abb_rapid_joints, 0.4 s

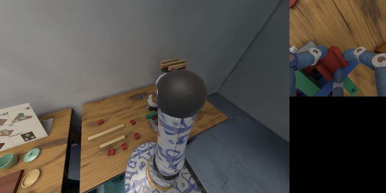R joints -27 5 -52 137 50 18 -6, 450 -125 229, 49 -3 -87, 39 -89 25, 32, tips 0 -26 147, 15 9 143, -23 15 147. Torso joints 576. Base. Head -24 45. Camera 15 118 803, 65 -29 -70, -41 -91 0
MoveAbsJ [-27.1,4.5,-52.5,136.8,49.6,18.4,-6.3], vmax, fine, tool0;
g_MoveTo 31.8;
Set_thumb [0.0,-26.2,146.5];
Set_index [15.1,9.5,143.5];
Set_middle [-23.3,14.7,146.8];
Set_torso [575.6];
Set_base [0.0,0.0,0.0];
Set_head [-24.2,44.8];

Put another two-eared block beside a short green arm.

MoveAbsJ [-24.5,6.9,-51.3,135.9,53.2,21.6,-11.9], vmax, fine, tool0;
g_MoveTo 16.8;
Set_thumb [0.0,-19.2,144.2];
Set_index [15.0,8.7,144.0];
Set_middle [-16.0,5.8,142.8];
